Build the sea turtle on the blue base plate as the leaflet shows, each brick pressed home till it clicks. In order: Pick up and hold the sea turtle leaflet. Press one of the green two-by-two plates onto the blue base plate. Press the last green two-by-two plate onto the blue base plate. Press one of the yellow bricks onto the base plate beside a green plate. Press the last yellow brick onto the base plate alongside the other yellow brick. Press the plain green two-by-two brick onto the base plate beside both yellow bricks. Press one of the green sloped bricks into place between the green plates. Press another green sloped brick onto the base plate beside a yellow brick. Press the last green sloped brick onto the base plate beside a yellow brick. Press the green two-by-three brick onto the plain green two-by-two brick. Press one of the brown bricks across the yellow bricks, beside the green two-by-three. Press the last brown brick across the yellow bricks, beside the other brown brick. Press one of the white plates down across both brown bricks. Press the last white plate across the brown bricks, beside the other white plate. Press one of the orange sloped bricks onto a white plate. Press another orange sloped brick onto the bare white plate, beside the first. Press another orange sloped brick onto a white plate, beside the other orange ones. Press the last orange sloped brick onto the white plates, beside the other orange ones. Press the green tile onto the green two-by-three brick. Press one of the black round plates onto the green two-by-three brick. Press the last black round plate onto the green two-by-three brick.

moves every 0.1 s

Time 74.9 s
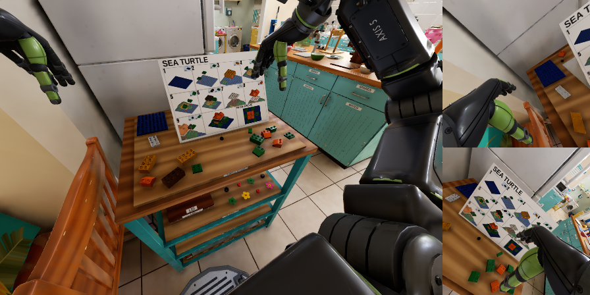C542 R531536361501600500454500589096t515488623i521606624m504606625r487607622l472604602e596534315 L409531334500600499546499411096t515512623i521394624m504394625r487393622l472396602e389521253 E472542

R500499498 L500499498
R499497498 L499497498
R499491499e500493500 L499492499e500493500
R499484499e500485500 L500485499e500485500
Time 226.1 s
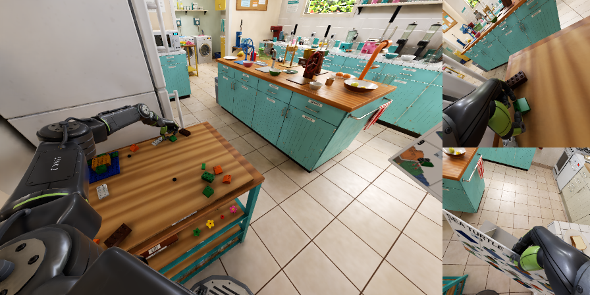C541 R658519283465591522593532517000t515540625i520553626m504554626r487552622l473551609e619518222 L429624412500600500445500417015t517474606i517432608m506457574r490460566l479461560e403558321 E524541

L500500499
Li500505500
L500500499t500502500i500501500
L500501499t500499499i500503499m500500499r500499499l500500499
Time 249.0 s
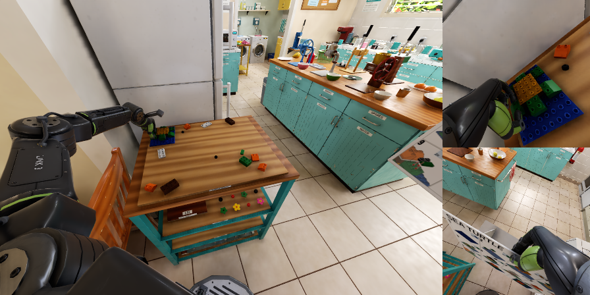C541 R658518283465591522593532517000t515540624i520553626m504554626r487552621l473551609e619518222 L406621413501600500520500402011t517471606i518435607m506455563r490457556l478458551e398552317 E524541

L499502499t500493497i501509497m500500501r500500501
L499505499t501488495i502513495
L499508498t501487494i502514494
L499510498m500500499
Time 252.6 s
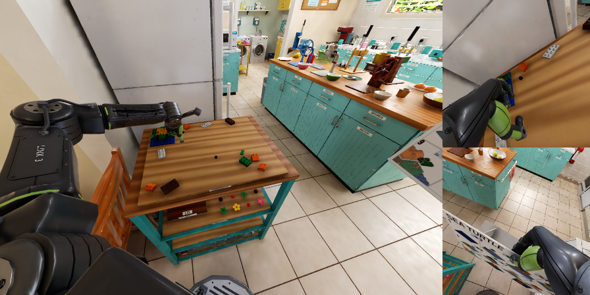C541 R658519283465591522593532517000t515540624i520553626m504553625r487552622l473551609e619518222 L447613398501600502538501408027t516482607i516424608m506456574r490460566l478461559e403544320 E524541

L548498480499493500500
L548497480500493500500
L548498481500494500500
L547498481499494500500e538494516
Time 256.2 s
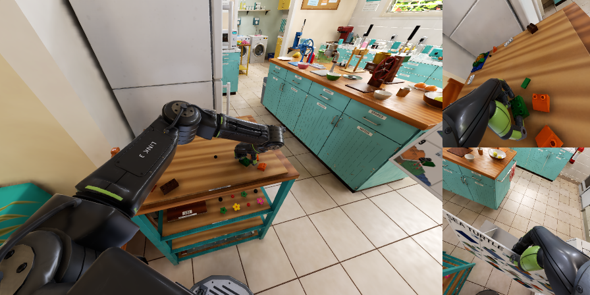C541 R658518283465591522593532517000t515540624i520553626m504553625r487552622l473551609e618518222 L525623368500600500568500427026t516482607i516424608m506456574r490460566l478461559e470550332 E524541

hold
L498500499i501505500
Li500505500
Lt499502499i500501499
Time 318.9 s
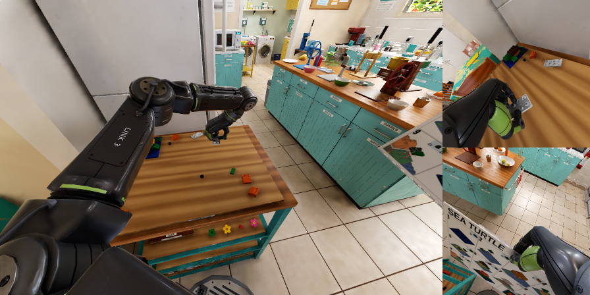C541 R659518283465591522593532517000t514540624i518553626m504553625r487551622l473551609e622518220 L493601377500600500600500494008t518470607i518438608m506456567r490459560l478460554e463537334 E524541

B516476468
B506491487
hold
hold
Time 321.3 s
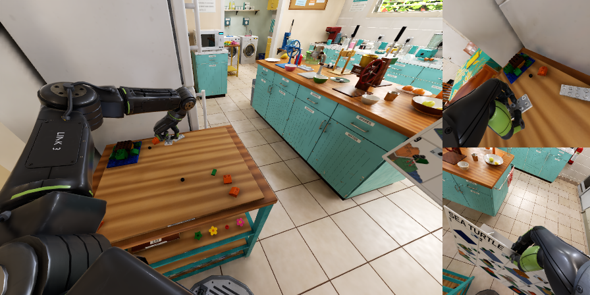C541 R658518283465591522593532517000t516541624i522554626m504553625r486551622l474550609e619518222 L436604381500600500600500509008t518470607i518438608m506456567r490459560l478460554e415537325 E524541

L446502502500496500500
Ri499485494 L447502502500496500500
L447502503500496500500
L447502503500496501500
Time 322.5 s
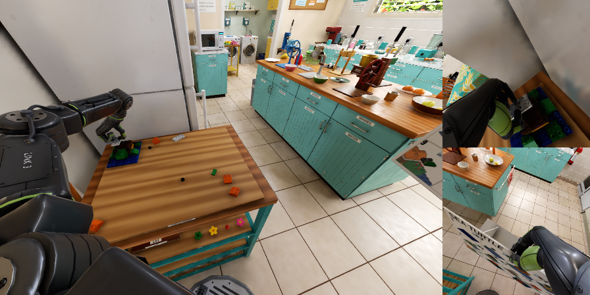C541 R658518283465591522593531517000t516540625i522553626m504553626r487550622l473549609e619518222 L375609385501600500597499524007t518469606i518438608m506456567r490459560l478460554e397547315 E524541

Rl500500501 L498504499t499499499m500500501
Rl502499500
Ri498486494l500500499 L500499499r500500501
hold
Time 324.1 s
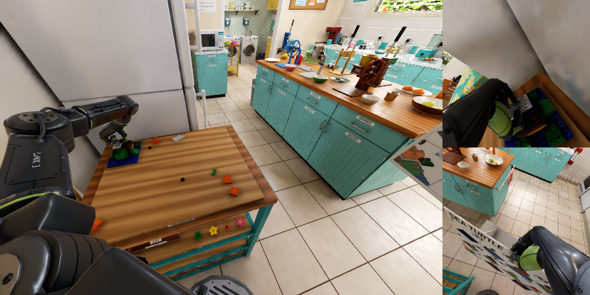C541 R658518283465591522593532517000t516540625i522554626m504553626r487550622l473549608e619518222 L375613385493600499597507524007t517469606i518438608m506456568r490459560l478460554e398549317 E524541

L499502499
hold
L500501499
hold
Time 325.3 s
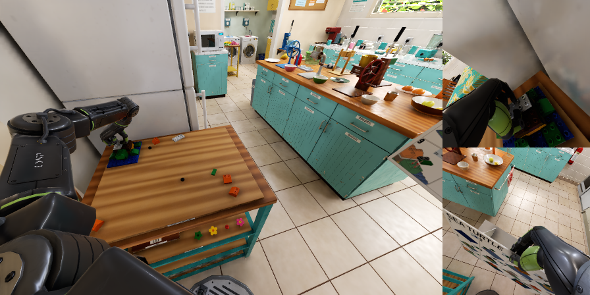C541 R658518283465591522593532517000t515540625i523553626m504553626r486551622l473550609e618518223 L374615386493600499597507524007t517469605i518437608m506456565r490458558l478459552e398550318 E524541

Rr502495498l500499500 L498513499
L498515499
L497516499
L497516499
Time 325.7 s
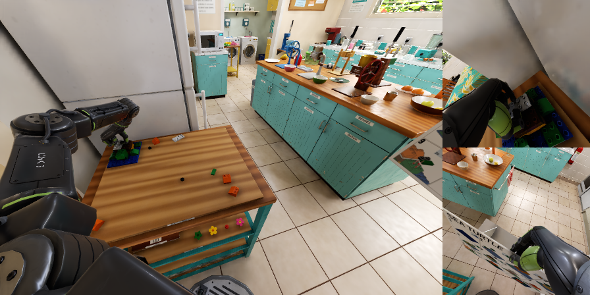C541 R658519283465591522593532517000t516540625i523553626m504553626r488551622l473549609e618518224 L374615387493600500597507524008t517468604i518436607m506455563r490457557l478458551e398550319 E524541

hold
L497516499
hold
hold
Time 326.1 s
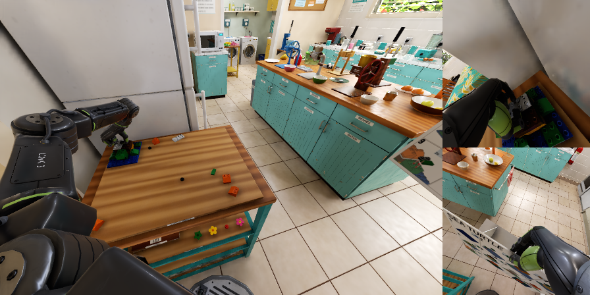C541 R658518284465591522593532517000t516540625i523553626m504553626r488550622l473549609e617518224 L374615387493600500597507524008t517468604i518436606m506455563r490457557l478458551e398550319 E524541

L497508499
L497501499
Rt499520492i497485493 L498500499
hold
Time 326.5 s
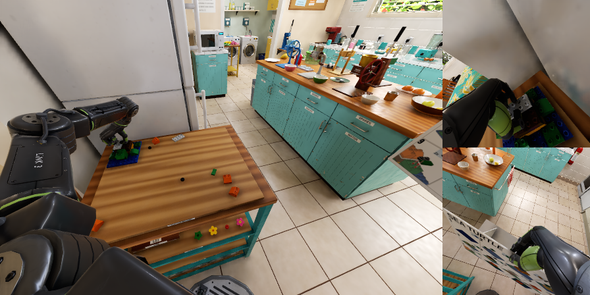C541 R658518283465591522593532517000t516540625i523553626m504553626r488550622l473549609e618517223 L374614386494600499597506524008t517469606i518438608m506455563r490457557l478458551e398550317 E524541

hold
L498501498499500500500i501504498r500500499
Lt500499499i500501499
L499498498t500501500i500499500r500500501
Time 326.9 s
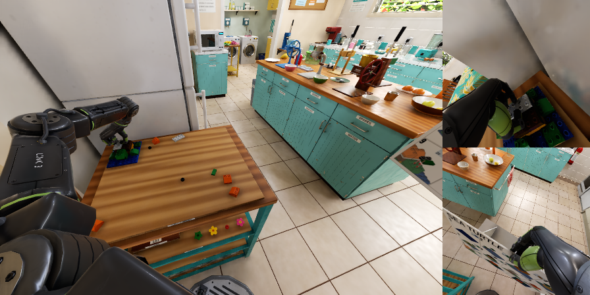C541 R658518283465591522593532517000t516540625i523553626m504553626r488550622l473549609e618518223 L374614386494600498597507523008t517469606i518437608m506455563r490457556l478458551e399550317 E524541

L499494499t499504500i499497500r500500501
L499494499t499506500i499495500
Lt500504500m500501504r500501502l500501501
Lm500501507r499500504l501502505
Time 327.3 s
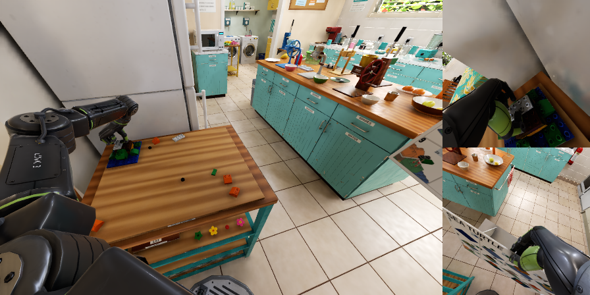C541 R658518283465591522593531517000t516540625i523553626m504553626r488550622l473549609e619518222 L374613385494600498597507523015t517474606i517433608m506455564r490458558l478459551e399549317 E524541

R500499499 Lm500502507r500502505l500501504
L500498499t501495500i501506499m500500507r500502507l501501507
L500497500501500496500m500500505
L500495501502500494500i501505500
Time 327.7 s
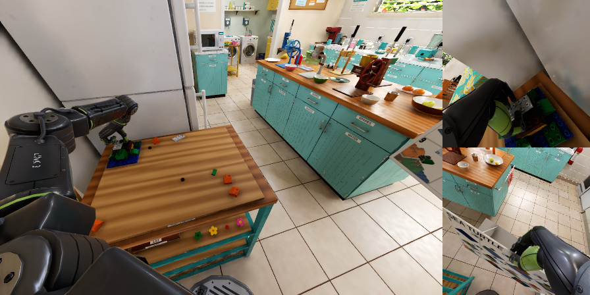C541 R658518283465591522593532517000t516540625i523553626m504553626r488550622l473549609e619518223 L375613386494600498597506523011t518472606i518435608m506457573r490460564l479460558e398549317 E524541

L499496501502499495500i501505500
Ri497484493r501495497 Lt499499500i500505500
L500499499t499498500i500505500
Lt500496500i501505500
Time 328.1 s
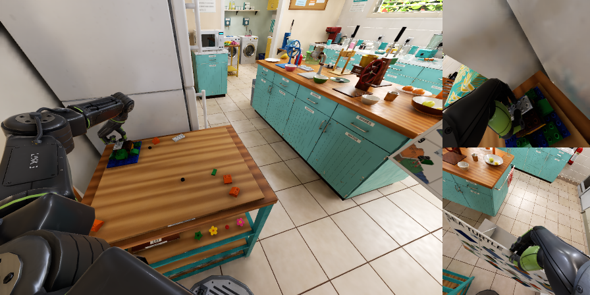C541 R658518283465591522593532517000t516540625i525552626m504553626r488550622l473549609e619518223 L375612386500600500597500524005t517469606i518442608m506457574r490460566l479461560e398549316 E524541

Ri494484492l503499499 Lt500496500i500505500
Lt500496500i500505499
Lt500497500
Lt500497500i500503500
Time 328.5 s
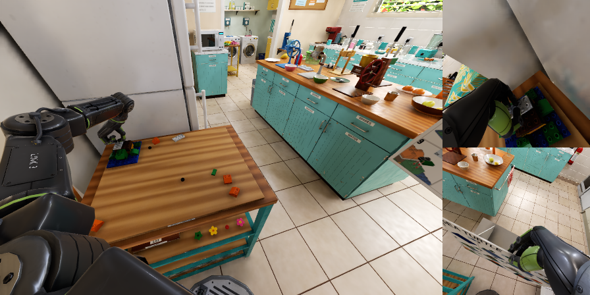C541 R658518283465591522593532517000t516538625i527549625m504552625r488550621l475549609e619518223 L375612386500600500597500524000t517464606i519447608m506457574r490460566l479461560e398549316 E524541

Rt500523491i492485493l500500499 Lt500497500
L500502499t500496500i500501500
L500505499t500496500
Ri494485493l498502501 L500506499t500495500
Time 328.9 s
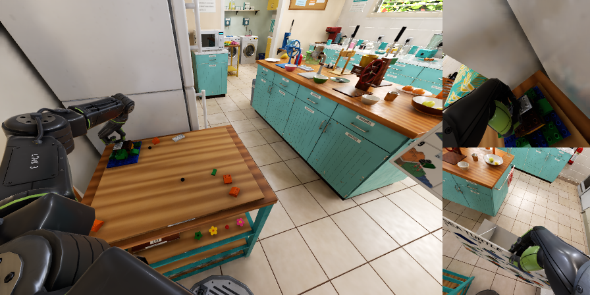C541 R658518283465591522593532517000t515538625i525550625m504552625r488550621l475549608e619518223 L375613386500600500597500524000t517461607i519448608m506457574r490460566l479461560e398550316 E524541

Ri495486493r501496498l500502500 L500505499t501499499i501503499m500500499r500500499l500500499
Rt501523491i494485493l499502501 L500507499t501499498i501503499m500500497r500500497l500500498
Ri493486493l501500500 L500510500t501497497i501506497l500500497
L501512500t501493496i501508496m500500497r500500497
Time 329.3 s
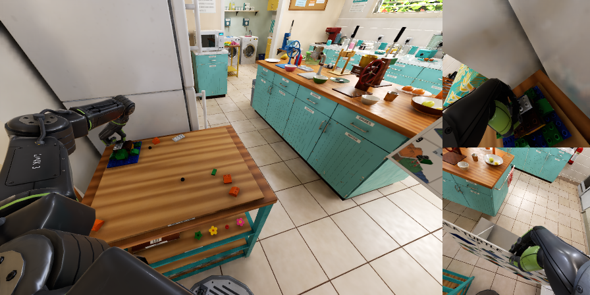C541 R658518283465591522593532517000t514538625i522550625m504553625r488551622l474552609e618518224 L374614387499600501597500525000t518460605i520449606m506457572r490460564l479461558e398550318 E524541

Rt503523490i498488494r500495497l499500500 L501512500m500500497r500500497l501499498
Rt505523491i501490496 L500514500i501507498m500500497r500500497l501499498
Ri500488495r500498499 L500514500m500500497r500500497l501499498
Ri498485494 L500515500m500500497r500500497l500500498
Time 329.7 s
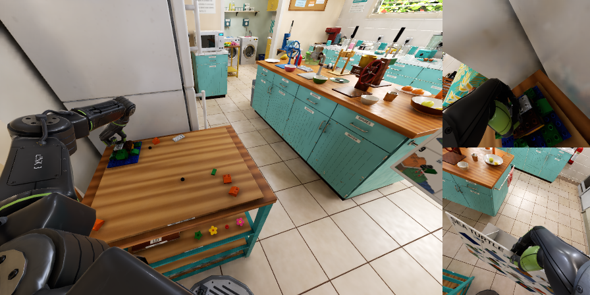C541 R658519283465591522593532517000t513539625i521553626m504553625r488550620l473552609e618518224 L374615387499600502597501525000t518460605i520450605m506456568r490460560l479459555e398551318 E524541

L500516500498501499500m500500497l500500498
Rt505522491i500486494 Lm500500497r500499498l500500498
L500516500m500500497l500499498
Lm500499498r499499498
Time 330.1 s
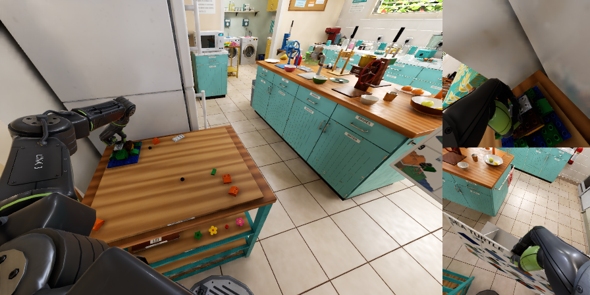C541 R658518284465591522593532517000t513540625i519553626m504553626r488551621l473552609e618518224 L373615388498600502597501524000t518461604i520450605m506456564r490459558l479459552e397551319 E524541

Lr499499499l500499499
L500514500m500499499
L500505500r500498499
L500493500
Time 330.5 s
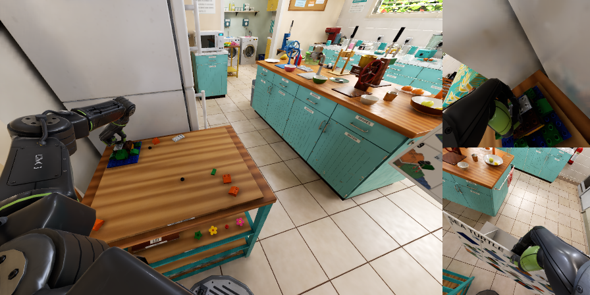C541 R658518284465591522593532517000t513539625i519552626m504553626r488551621l473552609e618518224 L373615387499600501597501524000t518460605i520450606m506455563r490458556l478458551e397551318 E524541

L500480500
L500470499
Rt506522491r500498499 L500477498t501492496
hold
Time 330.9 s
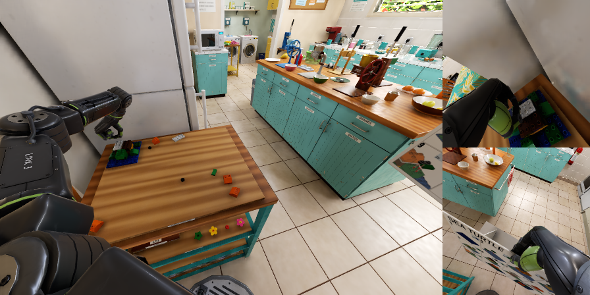C541 R658518283465591522593531517000t513540625i519552626m504553626r487551621l473552609e619518222 L374606386500600500597500524000t518460606i520450607m506455563r490457556l478458551e397548315 E524541

hold
hold
R499498499 L507501503500501500500t501494497i501504497m500499499r500499499l500499499
L516501506500503500500t500497498i500501498m500500501r499500500l501500500
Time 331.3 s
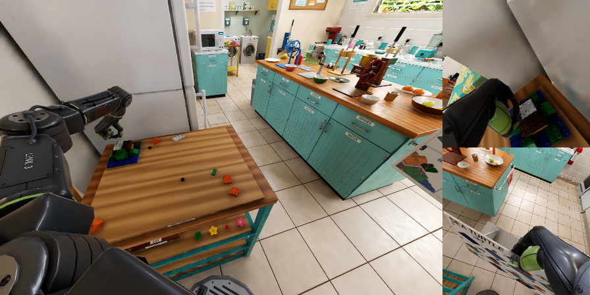C541 R658518283465591522593531517000t513540625i519553626m504553626r487551621l473552609e619518223 L375606387500600500597500523000t518460606i520450607m506455562r490457556l478458551e398548316 E524541

L523501509500509500500t500505501i499491500m500500504r500500503l500501502
L527502511500515500500t500513501i498484501m500502510r500503508l501503507
L531503513501518500500t500514501i498484501m500501506r500503509l501502507
Rt507522490 L535503515501518500500
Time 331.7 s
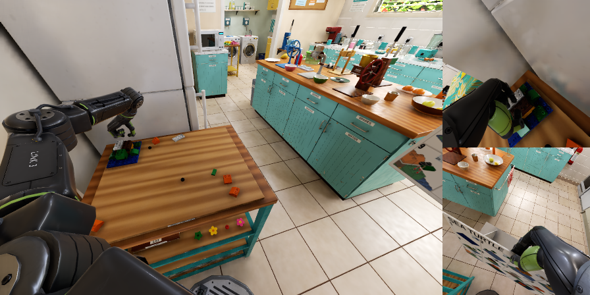C541 R658518283465591522593532517000t513540625i519553626m504553626r487551621l473552609e619518222 L387608392500600500600500504010t517471607i518435608m506456570r490460563l479460557e399548317 E524541

L537503516500518500500m500500504r500500502l500501502
L539504517500518500500r500500501l500500501
L538504516500518499500l500500501e514496510
L538504516500518499500e515497510
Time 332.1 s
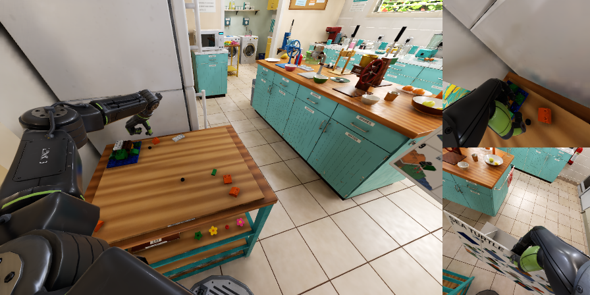C541 R658518283465591522593531517000t515540624i519553626m504553626r487551621l473552609e619518222 L403610399500600499597500478015t517475607i517432608m506456574r490460566l479461559e404547321 E524541

L538503516501518500500
L537504516501517500500
R499498499 L537504516500517499500
L537505516500518500500
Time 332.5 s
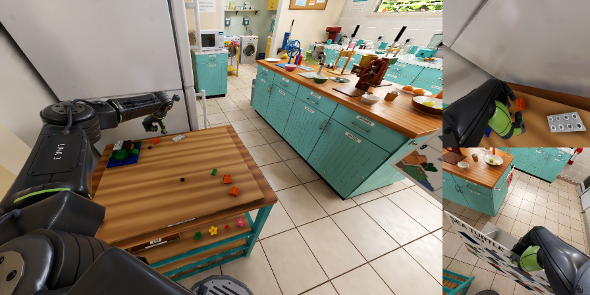C541 R658518283465591522593532517000t515540624i519553626m504553626r487551621l473552609e619518222 L420612407500600500588500453015t517475607i517432608m506456574r490460566l479461559e411548325 E524541

L534504515501518500500
L530503513501517500500
Rt506521492r500499500 L524504510500513500500
L520505508500508499500
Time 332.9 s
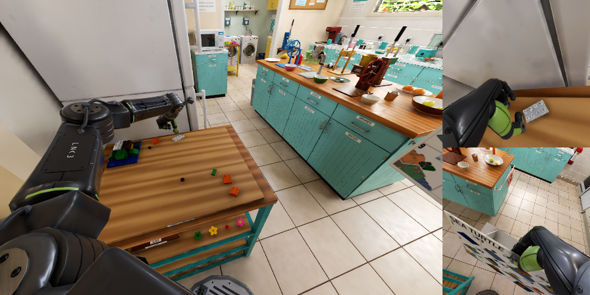C541 R658518283465591522593532517000t515540624i519553626m504553626r487551621l473552609e618518222 L433614413499600500574500433015t517475607i517432608m506456574r490460566l479461559e417549328 E524541

L512507505501504499500
L506507503
L501504501500500500500
L500501499
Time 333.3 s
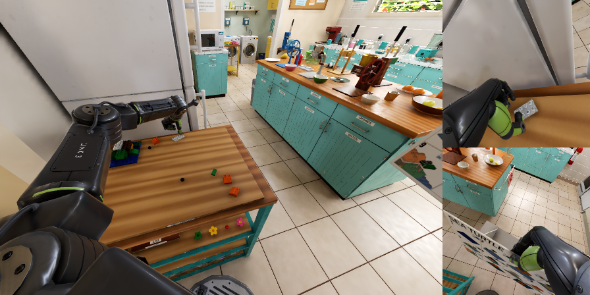C541 R658518283465591522593532517000t515540624i519553626m504553626r487552622l473552609e618518222 L437617415500600500571500430015t517475607i517432608m506456574r490460566l479461559e420551330 E524541

Le502497500
hold
hold
L500508499
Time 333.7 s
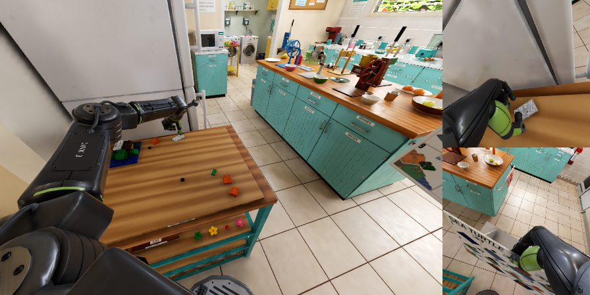C541 R658518283465591522593532517000t515540624i519553626m504553626r487552622l473552609e619518222 L437617415500600500571500430015t517475607i517432608m506456574r490460566l479461559e420550330 E524541

L501516498
L501518498
L500514499
L499510499
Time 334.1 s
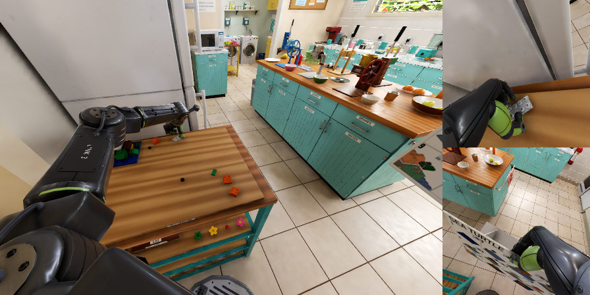C541 R658518283465591522593532517000t515540624i519553626m504553626r487552622l473552609e619518222 L438625414500600500572500430015t517475607i517432608m506456574r490460566l479461559e422554330 E524541

L499505499
hold
hold
Rt505521492r501498499
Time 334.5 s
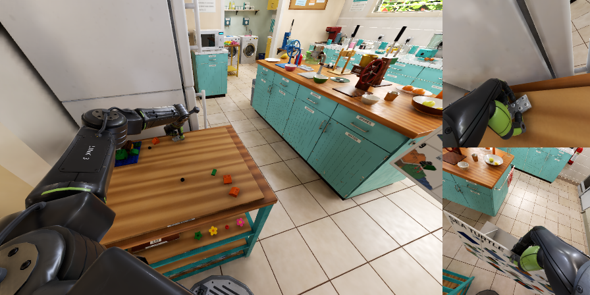C541 R658518283465591522593532517000t515540624i519553626m504553626r487552622l473552609e619518222 L438626414500600500572500430015t517475607i517432608m506456574r490460566l479461559e422554330 E524541

hold
hold
hold
hold
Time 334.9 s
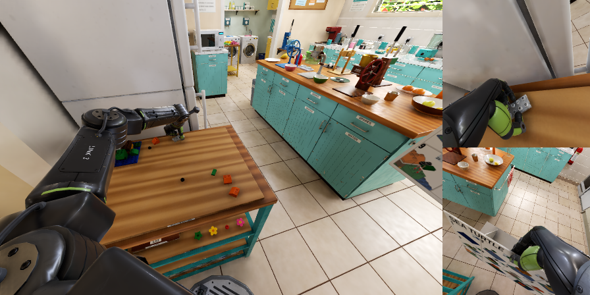C541 R658518283465591522593532517000t515540625i519553626m504554626r488552621l473552609e619518222 L438626414500600500572500430015t517475607i517432608m506456574r490460566l479461559e422554330 E524541

L498499499
hold
hold
hold
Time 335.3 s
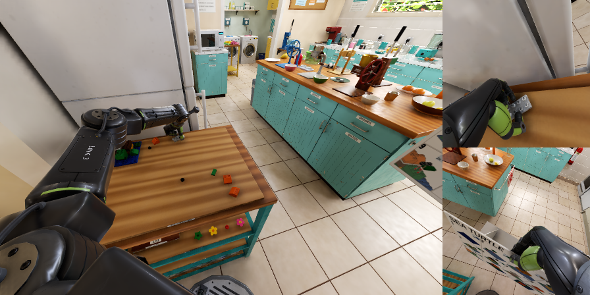C541 R658518283465591522593532517000t515540625i519553626m504554626r488552621l473552609e619518222 L438626414500600500572500430015t517475607i517432608m506456574r490460566l479461559e422554330 E524541

L499500499t500495500i500505500
L499501499
Li501505500
L500500500t500498500i501505500
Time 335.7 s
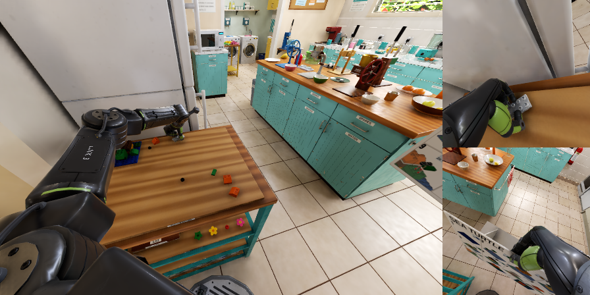C541 R658518283465591522593532517000t515540625i519553626m504554626r488552621l473552609e619518222 L438627414500600500572500430009t517470607i518436608m506456574r490460566l479461559e422555330 E524541

L500500500t500503500i501505500
L500501499t500502499i500501499
Lt500498498i500502498m500500499r500500499l500500499
Lt500496498i500503498m500500497r500500497l501500497
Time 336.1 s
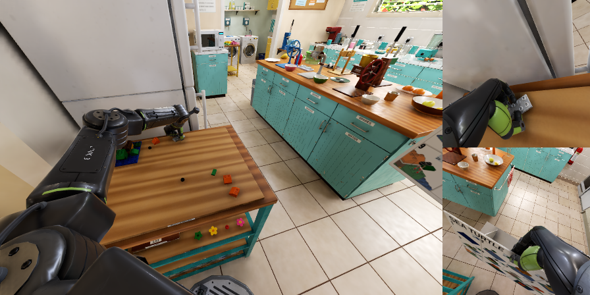C541 R658518283465591522593532517000t515540625i519553626m504554626r488552621l473552609e619518222 L438627415500600500572500430009t517472606i518438607m506456574r490460566l478461559e422555330 E524541

hold
Lt501496499i501505499m500500497r500500497l501499497
Lm500500497r500500497
Lm500500497l500500498
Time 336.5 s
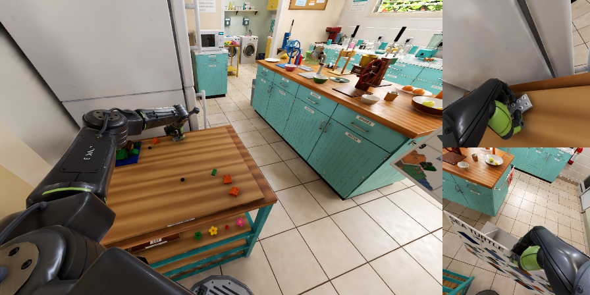C541 R658518283465591522593532517000t515540625i519553626m504554626r488552621l473552609e618518223 L438627414500600500572500430008t517470606i518438607m507456570r490460562l479460556e422555331 E524541

L498499499t500497498m500500497r500500497l500500498
L495491498
Rt504521491m501497498r500499499 L490483495500499500500t500498498m500500497r500499497l500499498
L483481491501493499500t500500499i500503499r500499499
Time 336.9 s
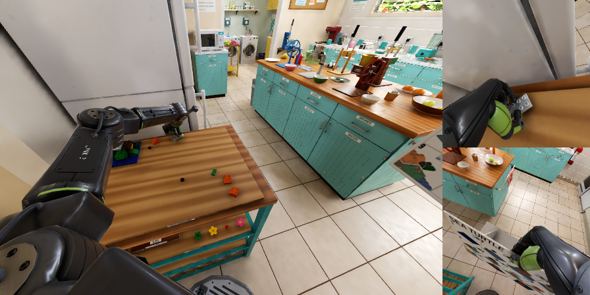C541 R658518283465591522593532517000t515540625i519553626m504554626r488552621l473552609e618518222 L436624413500600500572500430007t518470607i518438608m507456566r490460559l478460553e419553329 E524541

L476485487501487499500m500500499r500498500
L471489485500483500500m500500501r500499501l500500501e489493494
L469490485499482500500m500500502r500499501e491493495
L467491484499482500500e489495494
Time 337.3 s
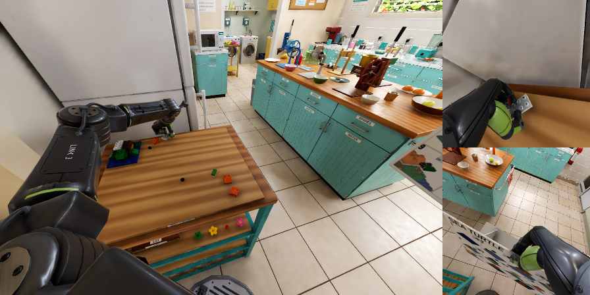C541 R658518283465591522593532517000t515541624i519553626m505554626r487552621l473552609e619518222 L425618408501600501586500449008t517470606i518439608m507456566r490458559l478459553e413550327 E524541

L465490483500482500500r500500501l501501501
L464490482500481500500
L464490482500481500500
L464490482500482500500
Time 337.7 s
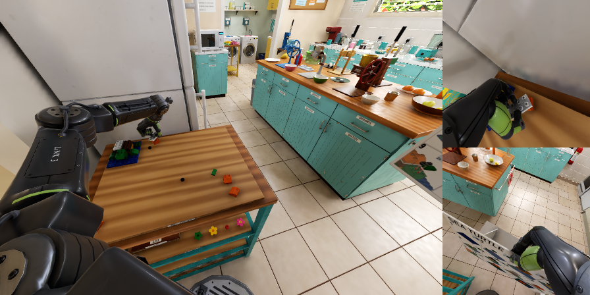C541 R658518283465591522593532517000t515541624i519553626m505554626r487552621l473552609e619518222 L409614401500600501597500474008t517470606i518439608m507456567r490458560l479460554e407549323 E524541

L464490482499482500500
L465490482499482500500
L466490483500481500500
L468491484500481500500
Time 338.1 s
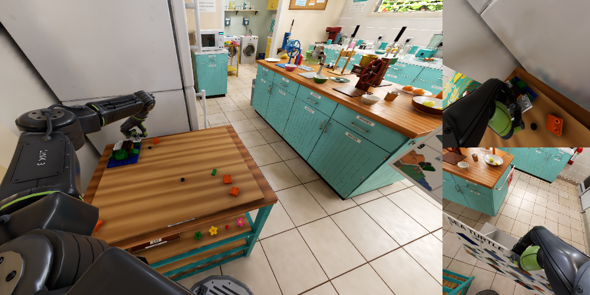C541 R658518283465591522593532517000t515541624i519553626m505554626r487552621l473552609e619518222 L394610394500600501600500502008t518470606i518439608m507456567r490458560l479460554e402549319 E524541

L472493485500483500500
L476495487500486500500e498496498
L480497490500490500500e498498498
L487500494e498500498
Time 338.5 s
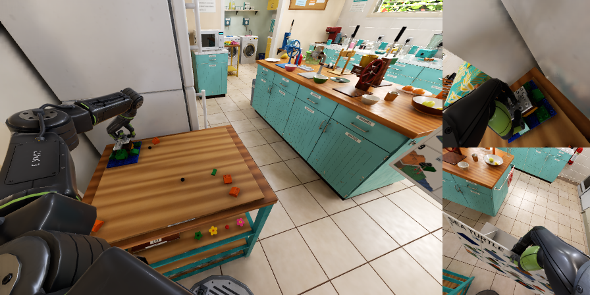C541 R658518283465591522593531517000t515541624i519553626m505554626r487552621l473552609e619518223 L384608389501600501597499523008t517470606i518439608m507456567r490458560l479460554e400548318 E524541

Rm500497499r500499500 L493505495e498503500
L497504497500500500500
L499501499
hold
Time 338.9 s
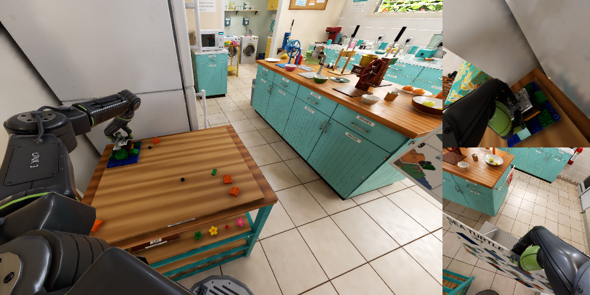C541 R658518283465591522593532517000t514541624i519553626m504554626r487553622l473552609e619518223 L382610388500600501597499524008t518470606i518439608m507456567r490458560l479460554e399549317 E524541

hold
hold
hold
L501502498500501503500
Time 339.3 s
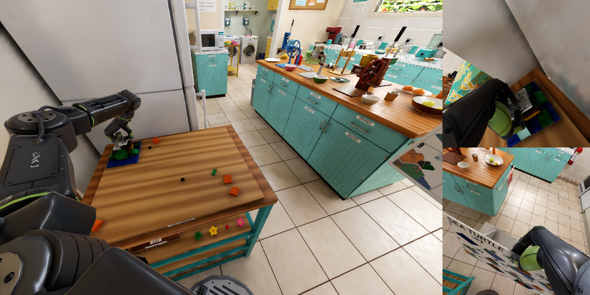C541 R658518283465591522593532517000t514541624i519553626m504554626r487553622l473552609e619518223 L382610388500600501597499524008t518470606i518439608m507456567r490458560l479460554e399549317 E524541

L502506498499501505500
L501508498
L500507499
L499504499
